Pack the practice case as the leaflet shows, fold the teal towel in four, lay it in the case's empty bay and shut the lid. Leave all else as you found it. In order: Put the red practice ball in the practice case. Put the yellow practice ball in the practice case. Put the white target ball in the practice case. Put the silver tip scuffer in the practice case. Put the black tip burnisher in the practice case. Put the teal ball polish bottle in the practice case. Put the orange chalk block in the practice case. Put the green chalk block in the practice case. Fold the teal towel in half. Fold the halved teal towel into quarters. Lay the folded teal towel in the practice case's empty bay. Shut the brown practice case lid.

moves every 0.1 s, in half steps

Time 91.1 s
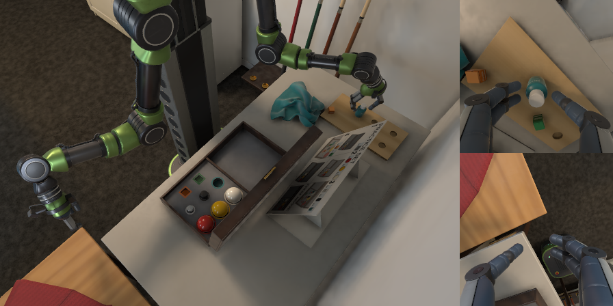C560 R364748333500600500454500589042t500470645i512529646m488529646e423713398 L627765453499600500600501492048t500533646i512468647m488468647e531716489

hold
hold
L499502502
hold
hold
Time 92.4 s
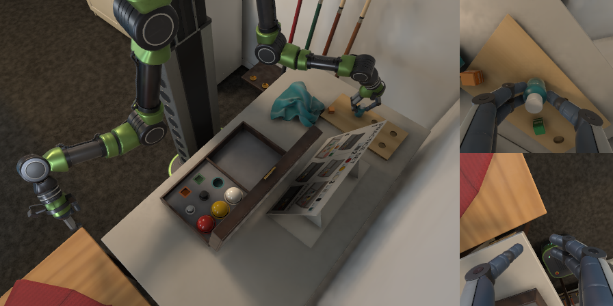C560 R364748333500600500454500589042t500470645i512529646m488529646e423713398 L627767453500600500600500492027t500522644i512478646m488477646e530716489

Lm500510497
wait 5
L501482502
L501450502
L493416498
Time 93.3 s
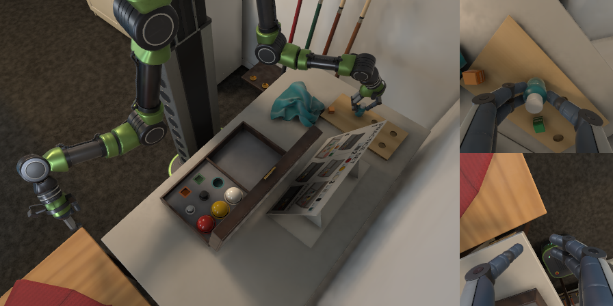C560 R364748333500600500454500589042t500470645i512529646m488529646e423713398 L627765453500600500600501492027t500522644i512478646m488477646e531716489

L481388491
L452394476500504500500
L418422458500506500500
L390458445
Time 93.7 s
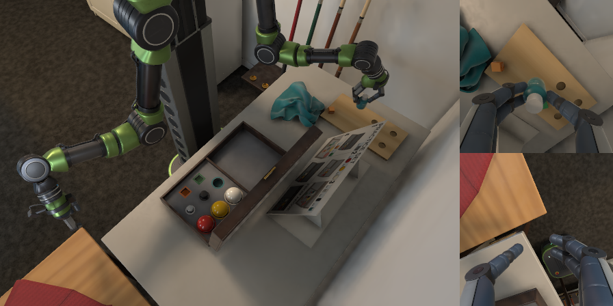C560 R365747333500600500454500589042t500470645i512529646m488529646e423713398 L621749449500600500600500491027t500522644i512478646m488477646e529716489

L373482437500506500500
L370492434498506501500
L368498433499508502500
L368498433499508502500
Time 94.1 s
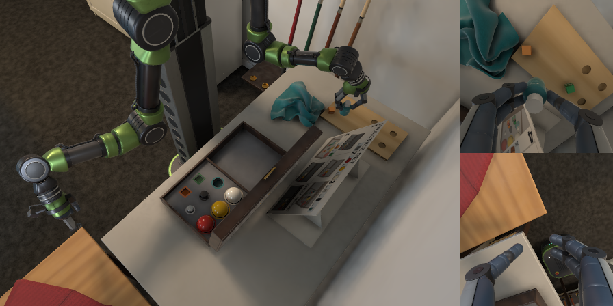C560 R364748333500600500454500589042t500470645i512529646m488529646e423713398 L600746439501600500599499487027t500522644i512478646m488477646e519717493

L368500433
L368500433501506502500
L368500432501506502500
L368500432499508502500
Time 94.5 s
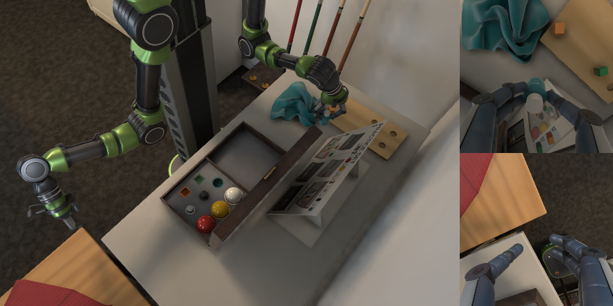C560 R364748333500600500454500589042t500470645i512529646m488529646e423713398 L579746427500600501599500484027t500522644i512478646m488478646e515717498

L368500432498508501500
L369500432
L368500432499506502500
L367500431499506502500
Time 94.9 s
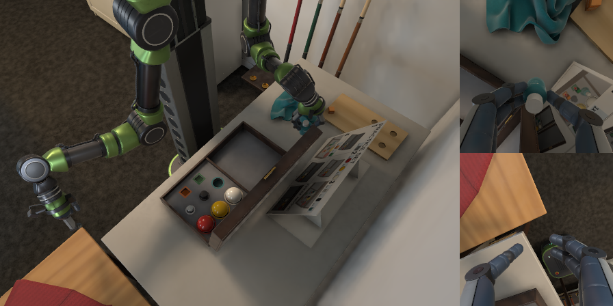C560 R364748333500600500454500589042t500470645i512529646m488529646e423713398 L558746416501600500598499480027t500522644i512478646m488478646e516717499

L367500431501508502500
L367500431501508502500
L367500431
L367498431499506502500
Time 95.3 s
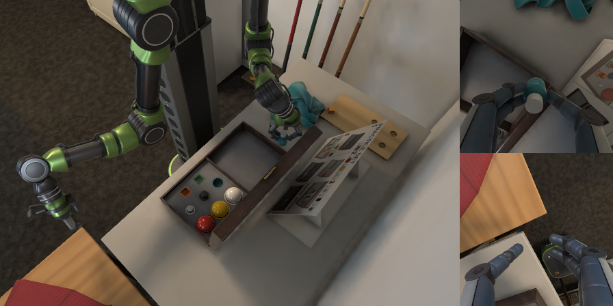C560 R364748333500600500454500589042t500470645i512529646m488529646e423713398 L537746405501600500597499476027t500522644i512478646m488477646e518717491

L367498431499506502500
L367498431499508502500
L367498431501508502500
L367498431501508502500
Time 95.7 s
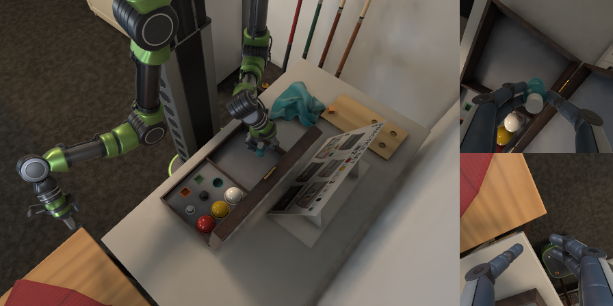C560 R364748333500600500454500589042t500470645i512529646m488529646e423713398 L515746394501600500596499473027t500522644i512478646m488477646e515715480

L367498431
L367500431499506502500
L368500432499506502500
L377512436499508502500
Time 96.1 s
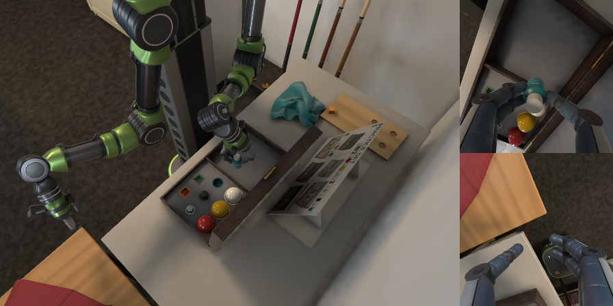C560 R364748333500600500454500589042t500470645i512529646m488529646e423713398 L494747382500600500595500469027t500522644i512478646m488477646e507712466

L392532445
L418554458
L448568475
L474562488
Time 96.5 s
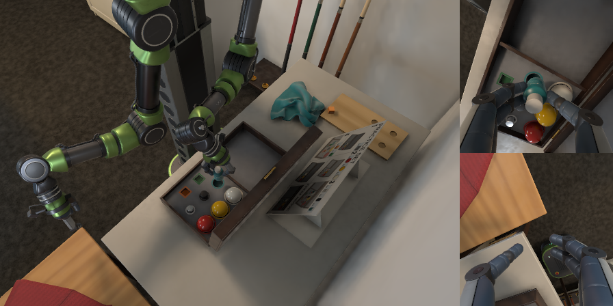C560 R364748333500600500454500589042t500470645i512529646m488529646e423713398 L479753374500600500594500467027t500522644i512478646m488477646e500707457

hold
L498518501498502501500
hold
hold
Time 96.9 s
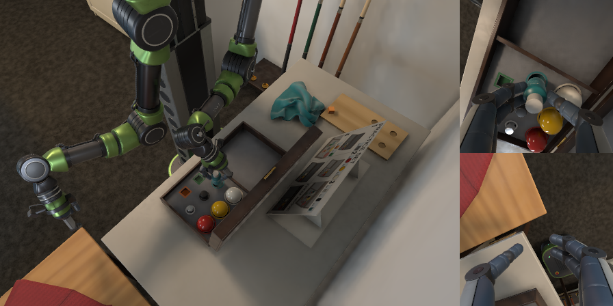C560 R364748333500600500454500589042t500470645i512529646m488529646e424713398 L478759373500600500594500466027t500522644i512478646m488477646e499707457

hold
L501502504501500502500
L503508503
L505512503
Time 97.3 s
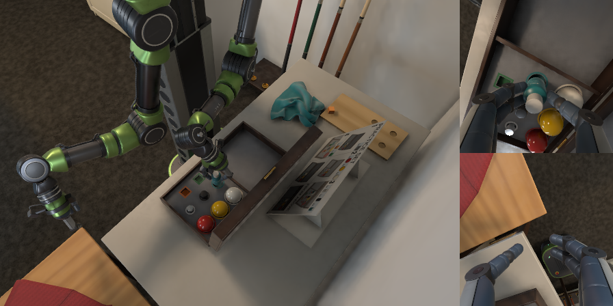C560 R364748333500600500454500589042t500470645i512529646m488529646e423713398 L478760373499600500594501466027t500522644i512478646m488477646e499707457

R501498502 L505514503501500502500
L503512503
L501510504
L501508504
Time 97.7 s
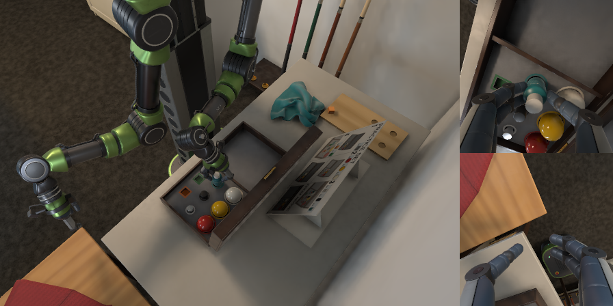C560 R364748333500600500454500589042t500470645i512529646m488529646e423713398 L478762374499600500594501466027t500522644i512478646m488477646e500707457

L501510502t500490498m500511497
L501514502
L501520502
L501526502
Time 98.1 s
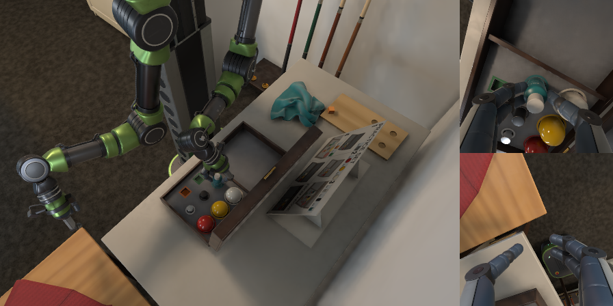C560 R364748333500600500454500589042t500470645i512529646m488529646e423713398 L478764374499600500594501466027t500523645i512478646m488478646e500707457

L501528502
L501520502
L501510502
hold
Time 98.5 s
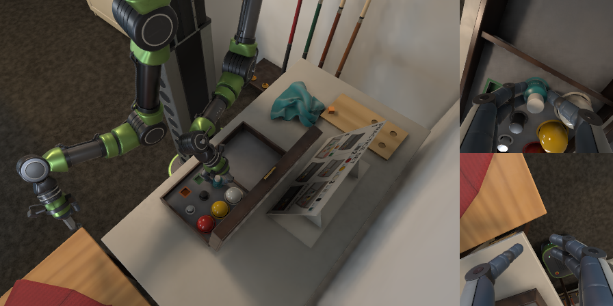C560 R364748333500600500454500589042t500470645i512529646m488529646e423713398 L478768373499600500594501466027t500523645i512479646m488478646e500707457

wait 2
Lt500492498i500506499m500507498
Lt500497499i500502499m500503499
Lt500501500i500499500m500499500
Lt500502500i500498500m500498500
Lt500503500i500497500m500497500
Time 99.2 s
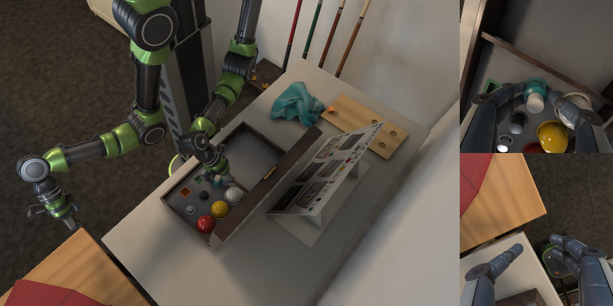C560 R364748333500600500454500589042t500470645i512529646m488529646e423713398 L478768374499600500594501466031t500525645i512477646m488477646e500707457

Lt500504500i500496500m500496500
Lt500505500i500495500m500495500
hold
hold
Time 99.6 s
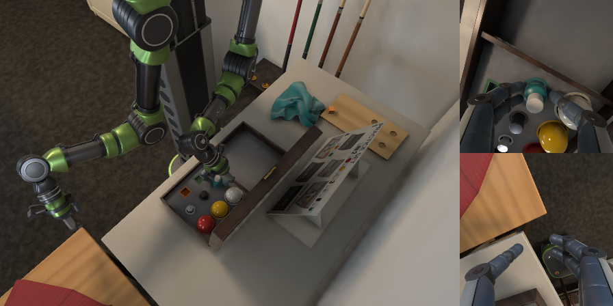C560 R364748333500600500454500589042t500470645i512529646m488529646e423713398 L478768374499600500594501466041t500530645i512472646m488471646e500707457

Lt500501500
Li500499500
hold
L501494502
L501466502
L504436505499498502500
L514414513490488509500
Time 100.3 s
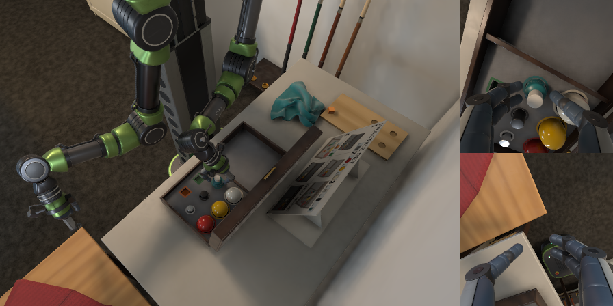C560 R364748333500600500454500589042t500470645i512529646m488529646e423713398 L478764374498600500594502466042t500530645i512471646m488471646e500707458

L532414526482474517500
L555438543471454529500
L576464558465434539500
L589486569462420544500
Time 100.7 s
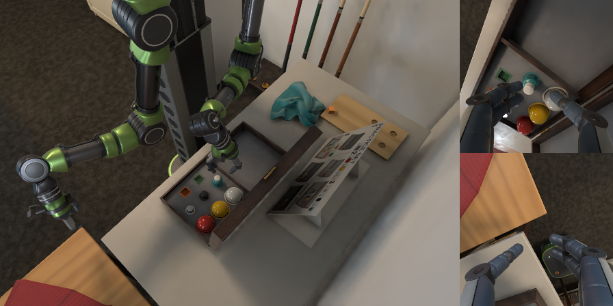C560 R364748333500600500454500589042t500470645i512529646m488529646e423713398 L485753378487598485598511486042t500530645i512471646m488471646e507712468

L597496573465412545500
L597500575470408543500
L597500575476404542500
L595500576479402539500
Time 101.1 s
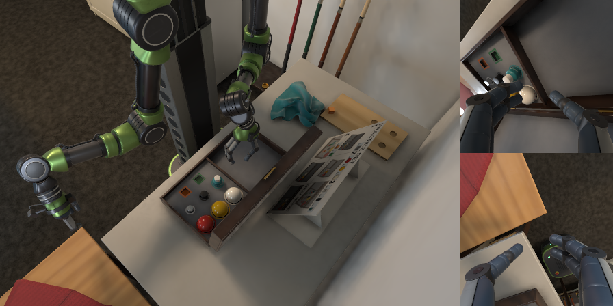C560 R364748333500600500454500589042t500470645i512529646m488529646e423713398 L500752389478588458588536529042t500530645i512471646m488471646e516717489

L595502574483400536500
L595502574487400535500
L594502572488400532500
L592500570490398532500
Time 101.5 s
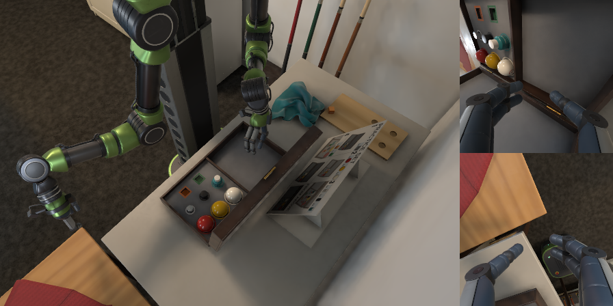C560 R364748333500600500454500589042t500470645i512529646m488529646e423713398 L516752400489580441552555565042t500530645i512471646m488471646e518716506

L589500569491398529500
L589500569493396529500
L589500567495396528500
L588500565495396526500
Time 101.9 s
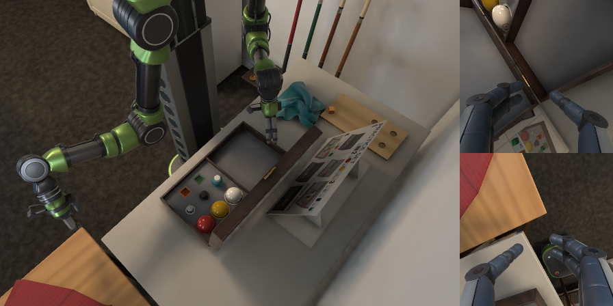C560 R364748333500600500454500589042t500470645i512529646m488529646e423713398 L531752411511577438499563578042t500530645i512471646m488471646e515714516

L585500562495396526500
L583500562495396526500
L583498560495396526500
L582498558495396526500
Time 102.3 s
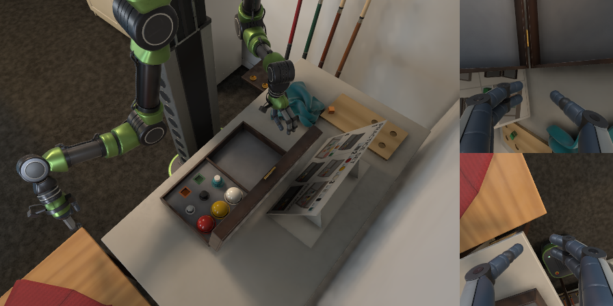C560 R364748333500600500454500589042t500470645i512529646m488529646e423713398 L545752421533579449448561560042t500530645i512471646m488471646e510713520

L582500556494396524500
L582500556494396524500
L579500555494396524500
L579498555493396527500
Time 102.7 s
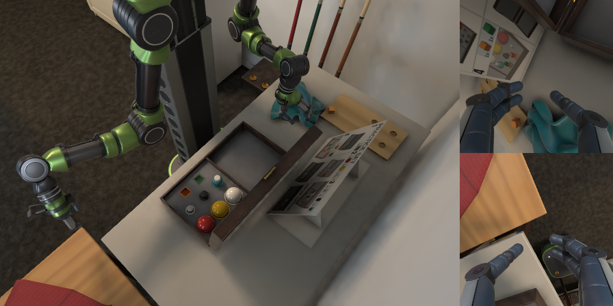C560 R364748333500600500454500589042t500470645i512529646m488529646e423713398 L558752430546584470417552518042t500530645i512471646m488471646e505713517

L579498553491396527500
L579498553491396527500
L579500553489398528500
L579500553487398528500
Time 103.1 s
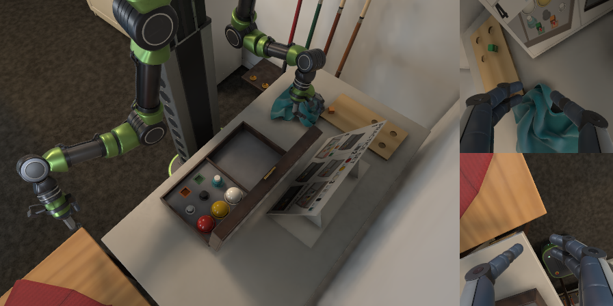C560 R364748333500600500454500589042t500470645i512529646m488529646e423713398 L571752439543590492414538465042t500530645i512471646m488471646e503714509

L579500555488398530500
L581498555486398531500
L581498555484400533500
L579500553483402536500
